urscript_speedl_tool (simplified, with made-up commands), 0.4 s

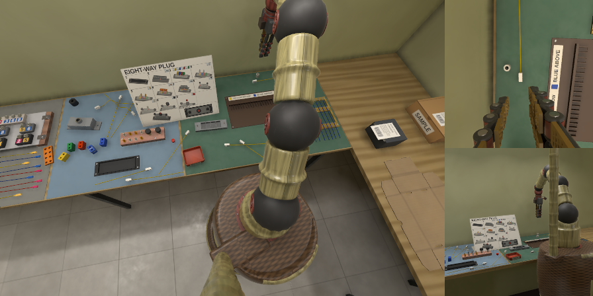R 200 673 842, -2 100 5, 26 6 -96, 28. Base. Camera 896, 0 91 42, 100 0 0

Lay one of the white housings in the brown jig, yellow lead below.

speedl(in_tool([0.001, 0.005, 0.074, 0.00, 0.00, 0.00]), a=5)
rq_move(202)
set_base([0.000, 0.000, 0.000])
